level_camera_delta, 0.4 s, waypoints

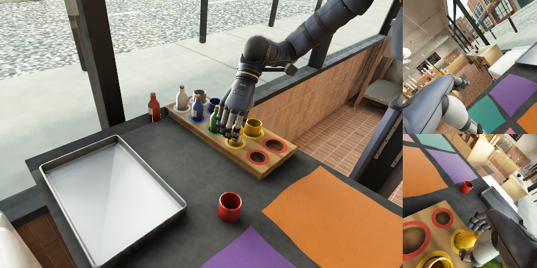R 121 408 562, 1 100 0, -47 0 -88, 48, tips 14 15 124, 21 78 125, 3 78 125, -13 79 122, -27 81 109. L 426 157 180, -37 91 -20, 79 42 44, 96, tips 15 12 123, 21 -106 124, 4 -106 125, -13 -107 122, -28 -104 102. Base. Camera 479, 3 60 80, 100 -4 0

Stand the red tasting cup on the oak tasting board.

R500453498500500500501t500500500i500500500m501501500r500500500l500501500 L500500500 B500500500
